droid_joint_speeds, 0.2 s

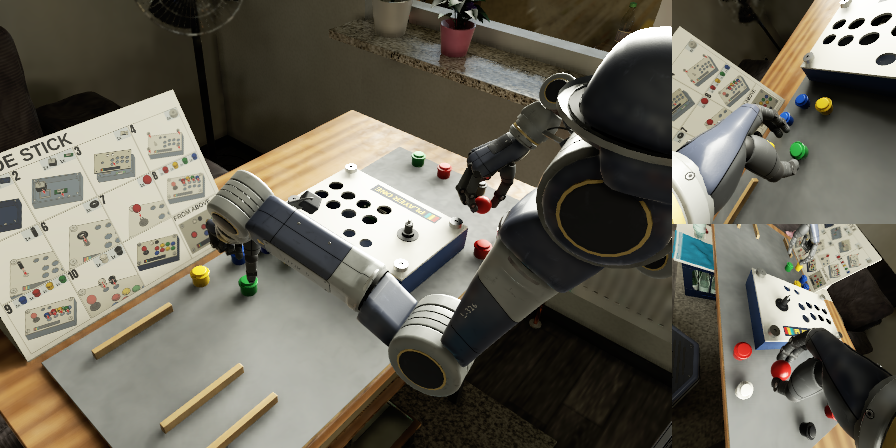R joints 27 -1 -5 109 35 -97 -66, 348 -207 83, 0 0 -100, 61 79 0, 26, tips 15 27 124, 24 68 125, 6 68 125, -10 42 56, -22 42 51. L joints 9 26 2 76 22 -74 -40, 544 214 76, 1 0 -100, -88 47 -1, 45, tips 15 -17 124, 24 -77 125, 7 -77 125, -10 -40 66, -22 -39 59. Torso joints 684. Base. Camera -35 630 715, 53 -58 -62, -73 -68 2

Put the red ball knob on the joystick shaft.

[-0.33, 0.23, -0.32, 0.23, -0.11, -0.03, 0.78, 0.88, 0.000, 0.000, 0.000, 0.000, 0.000, 0.000, 0.000, 0.000, 0.000, 0.000, 0.000, 0.000, 0.000, 0.000, 0.000, 0.00, 0.00, 0.00, 0.00, 0.00, 0.00, 0.00, 0.53, 0.000, 0.000, 0.000, 0.000, 0.000, 0.000, 0.000, 0.000, 0.000, 0.000, 0.000, 0.000, 0.000, 0.000, 0.000, 0.000, 0.000, 0.000, 0.00]
